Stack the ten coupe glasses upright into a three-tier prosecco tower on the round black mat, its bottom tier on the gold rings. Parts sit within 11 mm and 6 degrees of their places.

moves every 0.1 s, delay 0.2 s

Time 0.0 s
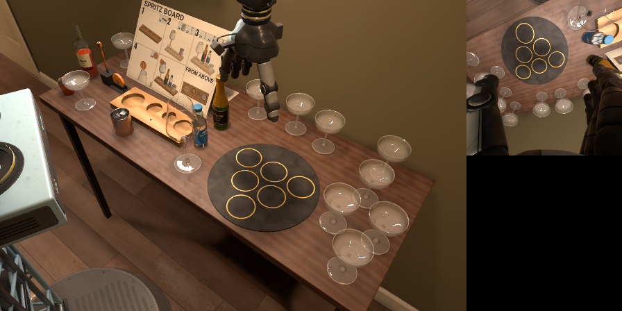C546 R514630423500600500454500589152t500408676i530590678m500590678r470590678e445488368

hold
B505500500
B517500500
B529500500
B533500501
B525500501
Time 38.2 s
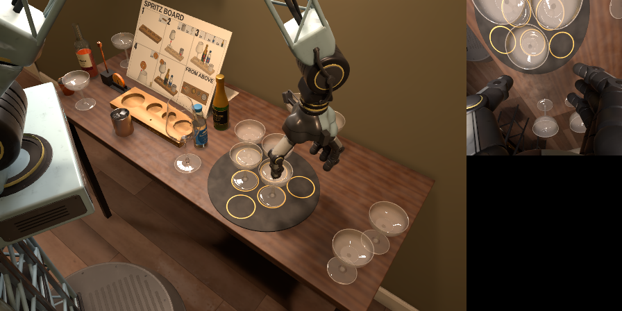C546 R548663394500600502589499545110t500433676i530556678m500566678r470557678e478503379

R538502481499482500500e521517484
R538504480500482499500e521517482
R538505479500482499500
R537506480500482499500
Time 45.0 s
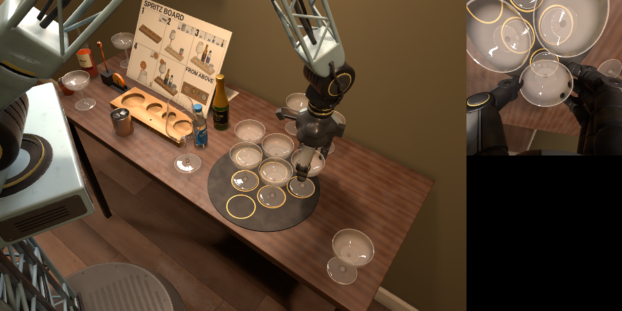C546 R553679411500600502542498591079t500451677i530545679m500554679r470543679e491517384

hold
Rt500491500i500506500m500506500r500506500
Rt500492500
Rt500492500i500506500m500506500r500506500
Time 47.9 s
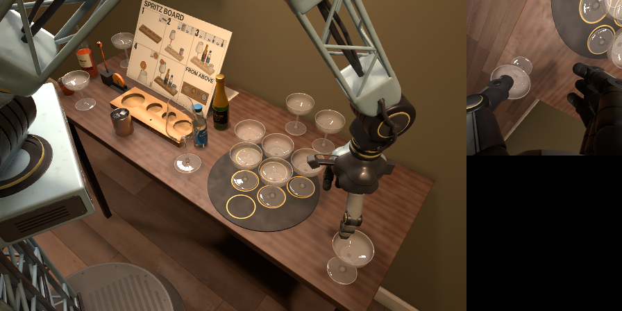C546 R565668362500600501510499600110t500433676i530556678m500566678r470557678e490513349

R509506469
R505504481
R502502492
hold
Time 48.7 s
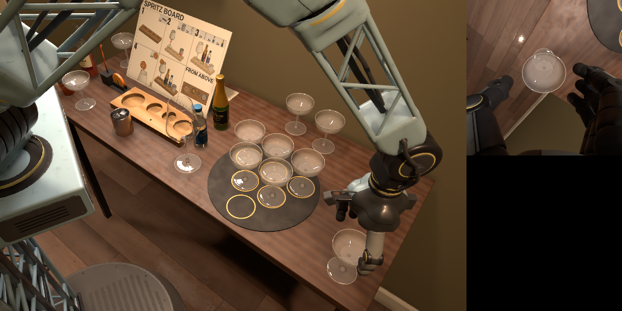C546 R569671348500600500508500600110t500433676i530556678m500566678r470557678e492517342

R499505499
R497511498
R497518498
R499520499
R500517500
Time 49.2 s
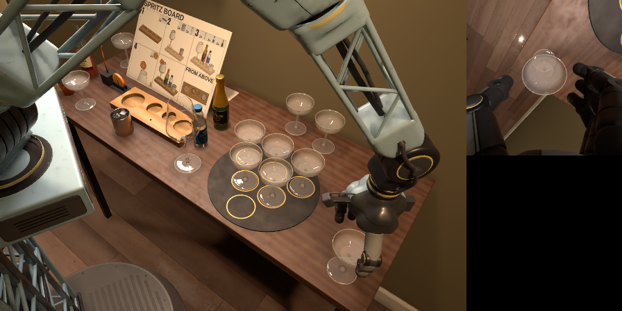C546 R568674348500600500508500600110t500433676i530556678m500566678r470557678e494519341

R500511500
R500505500
hold
hold
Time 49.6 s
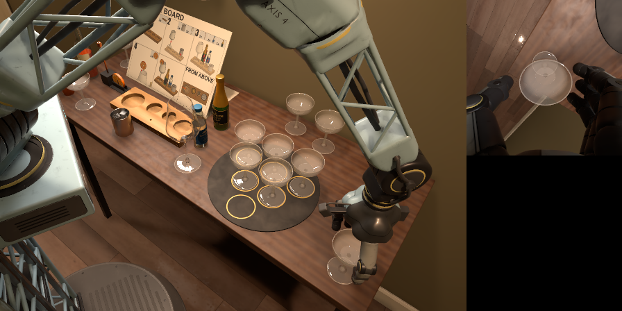C546 R569680348500600500508500600110t500433676i530556678m500566678r470557678e496522341

hold
Rt500508501i500494500m500494501r500494500
hold
Rt500508501i500494500m500494501
Rt500508500i500495500m500494500r500496500
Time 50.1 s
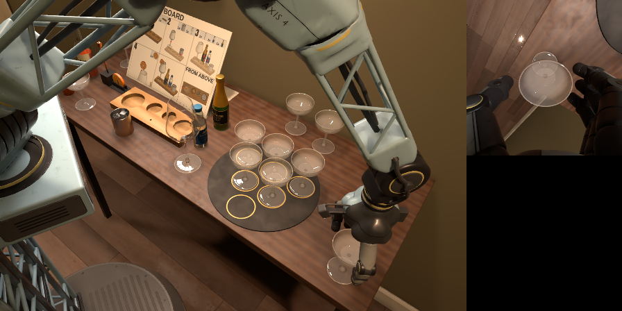C546 R568680348500600500508500600104t500436676i530553678m500564679r470554678e496522341

Rt500508500i500495500m500494500r500496500
Rt500509500i500496500m500494500r500496500
Rt500509500i500496500m500494500r500496500
Rt500509500i500496501m500494500r500497501
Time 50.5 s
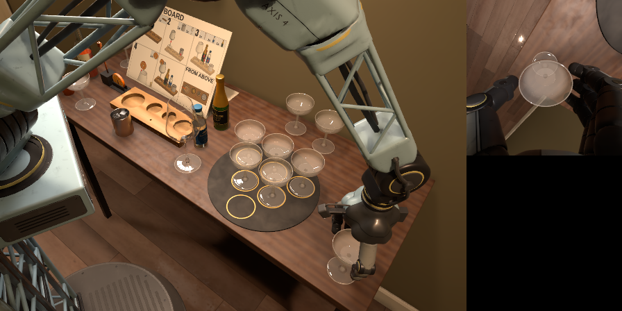C546 R568680348500600500508500600088t500445677i530547678m500556679r470549678e496522341

Rt500509500m500494500r500497501
Rt500509499i500496500r500497500
Ri500495500r500496500
Rr500495500
R500499500m500493500
R500493500r500496500
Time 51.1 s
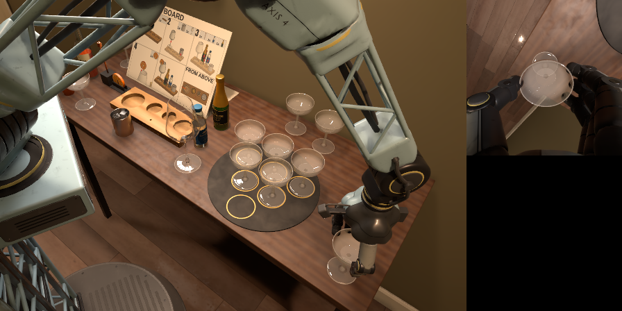C546 R568680348500600500508500600081t500450677i530544679m500555679r470545679e496522341

R498487501
R490484505500498500500
R481485510500494500500
R472489516500488500500
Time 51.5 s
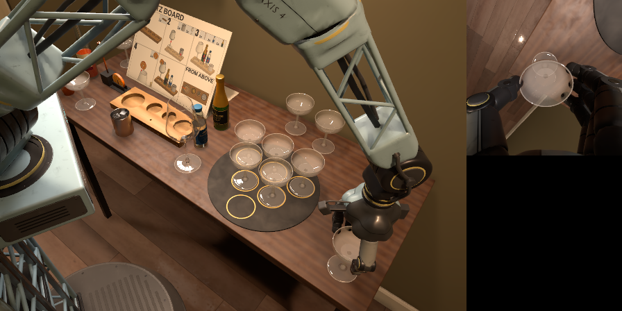C546 R567676348500600500507500600081t500450677i530544679m500555679r470544679e494519342

R466493518500483500500
R463496519500481501500
R463496520500480501500
R464496520500480500500
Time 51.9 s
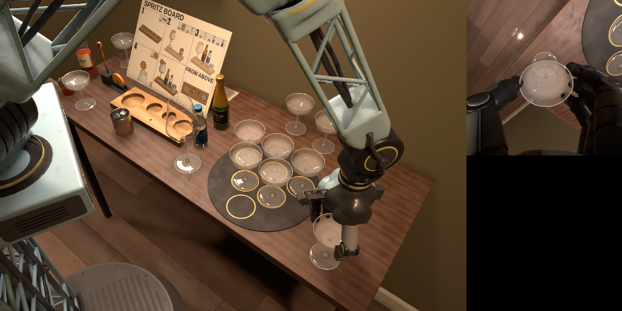C546 R554673356500600500486500599081t500450677i530544679m500555679r470544679e487511343

R463496520500481500500
R464496519500481501500
R464497519501480501500
R464497519501480501500
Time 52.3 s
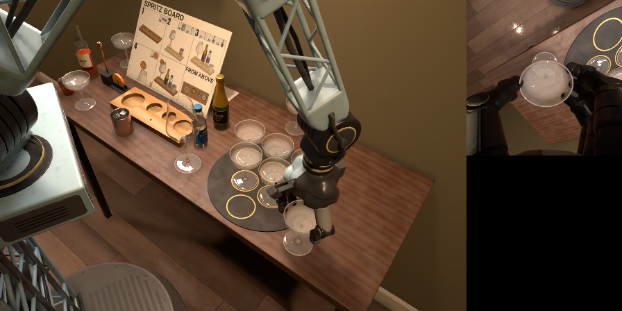C546 R538672364500600500458500591081t500450677i530544679m500555679r470544679e481505346

R463497519500481500500
R464497522500481500500
R466499524500481501500
R470501526500481501500
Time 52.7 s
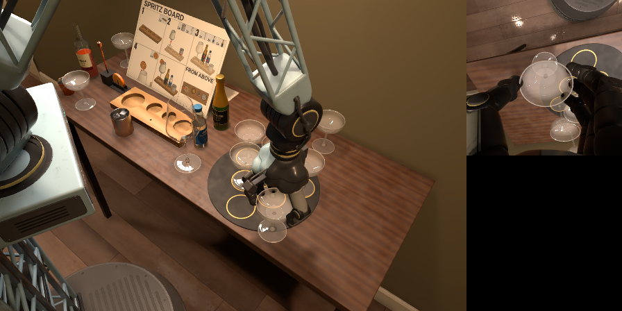C546 R523671373501600500434500575081t500450677i530544679m500555679r470544679e475500349

R473504530501481501500
R476506533501480501500
R479506532500481501500
R485505527500485500500
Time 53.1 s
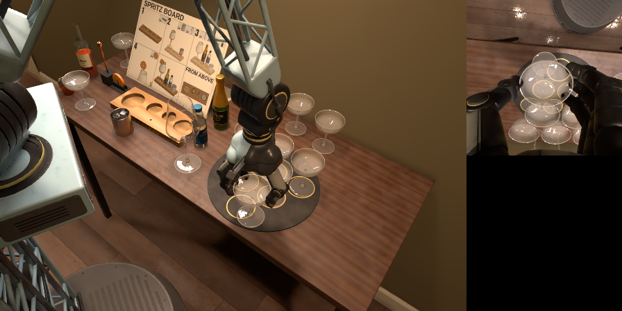C546 R513672384500600500417500557081t500450677i530544679m500555679r470544679e474498353

R490504519500491500500e502501517
R495502509501495500500
hold
hold
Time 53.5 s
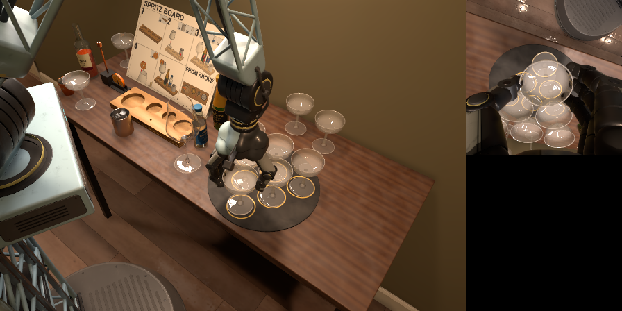C546 R507674394500600500408500539081t500450677i530544679m500555679r470544679e475499362

R501506501
R503511503
R503513503
R502510501
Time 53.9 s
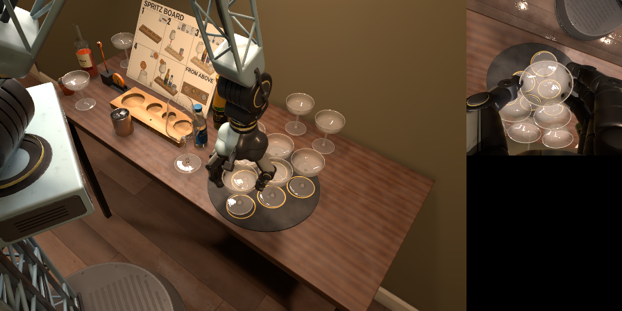C546 R507676394499600501408499539081t500450677i530544679m500555679r470544679e476500362

R500506501
R501503501
R500501500
hold
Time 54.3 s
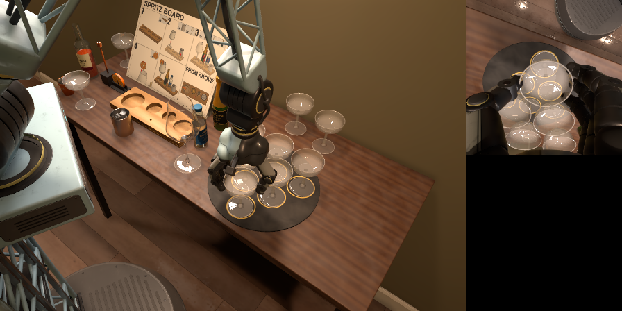C546 R508680395499600501408499539081t500450677i530544679m500555679r470544679e480503364

hold
Rt500491500i500506500m500506500r500506500
Rt500492500
Rt500492500m500506500
R500501500499500500500t500492499i500506500m500506499r500506500
Rt500492500m500506500r500505500
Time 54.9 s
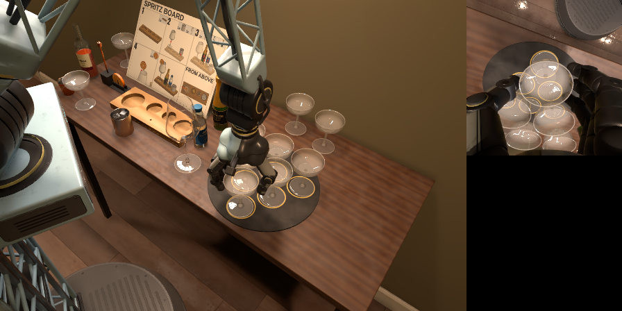C546 R508680395499600501408499539089t500446677i530548679m500558679r470548679e480503365

Rt500492499i500504499m500505499
Rt500494499i500503499r500503499
Rt500495499i500503499r500503499
hold
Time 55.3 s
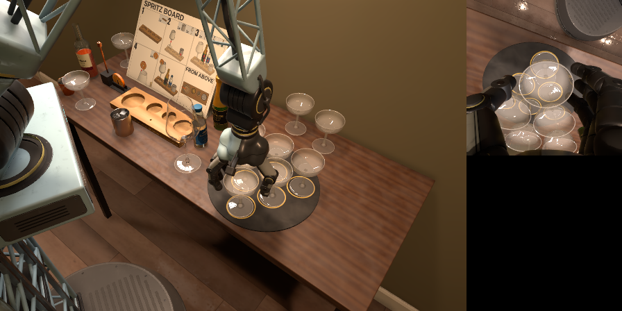C546 R508680395499600500408499539105t500437676i530553679m500565679r470553679e480503365

Rt500498500
hold
hold
R500492500
R500484500
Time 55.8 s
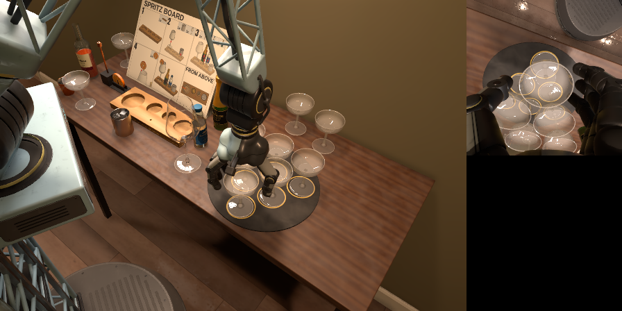C546 R508680395499600500408499539111t500432676i530556678m500566678r470556678e480503366

R501475501
R503471506
R510475518502500500500
R516483530503500499500
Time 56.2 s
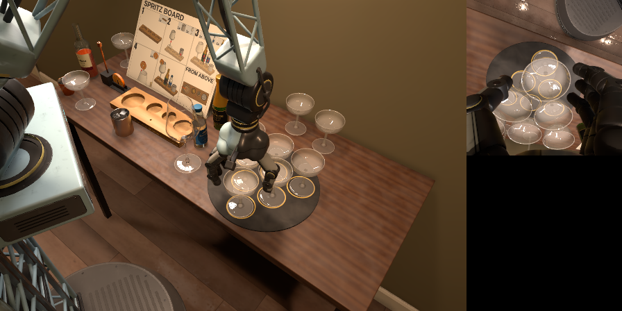C546 R509673395500600500408500539111t500432676i530556678m500566678r470556678e474498361

R523492541
R526495548502499499500
R527497550503498499500
R527497549504497499500
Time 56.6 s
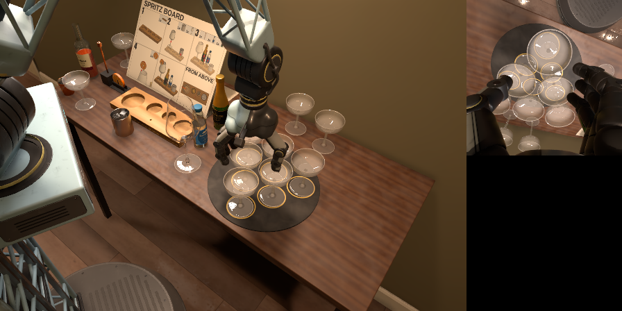C546 R516666409501600502408500538111t500432676i530556678m500566678r470556678e476499364

R528498549504496499500
R528499550503495499500
R528500549503495498500
R527500549503496498500
